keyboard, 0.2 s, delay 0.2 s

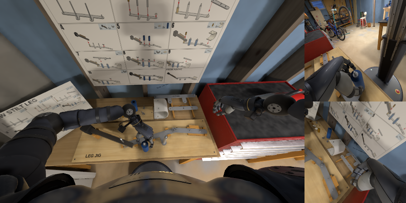R 348 472 277, -9 100 -1, -47 -3 88, 3, tips 15 38 125, 21 56 125, 4 56 125, -13 57 122, -28 58 109. L -43 613 147, -9 91 -40, -95 4 30, 36, tips 15 -11 124, 15 -82 125, 6 -44 74, -10 -40 64, -22 -39 59. Base. Camera 723, 0 80 59, 100 0 0

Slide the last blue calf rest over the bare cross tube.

R> x1 L> a8 r19 w26 q3
